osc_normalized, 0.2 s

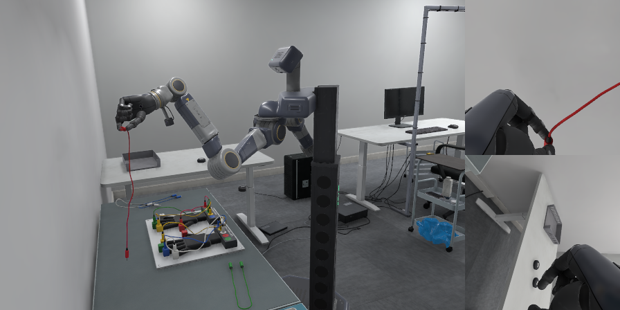R 321 -445 1073, 20 -61 -77, 95 31 0, 11, tips 15 28 124, 15 65 125, 6 44 74, -10 40 66, -21 39 60. L 383 717 1296, -29 88 -37, -95 -31 0, 1, tips 15 -35 124, 16 -57 125, 7 -45 64, -10 -43 57, -21 -41 52. Base. Camera -264 1507 1451, 36 -90 -25, -93 -36 -4

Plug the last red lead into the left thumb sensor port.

[0.000, 0.000, 0.000, 0.000, 0.000, 0.000, 0.76, 0.000, 0.000, 0.000, 0.000, 0.000, 0.000, 0.000, 0.000, 0.000, 0.000, 0.000, 0.000, 0.000, 0.000, 0.000, 0.002, 0.005, 0.279, 0.025, 0.006, -0.094, 1.00, 0.000, -0.020, -0.006, 0.006, 0.021, -0.007, 0.000, 0.000, 0.000, 0.000, 0.000, 0.000, 0.000, 0.000, 0.000, 0.000, 0.000, 0.000]
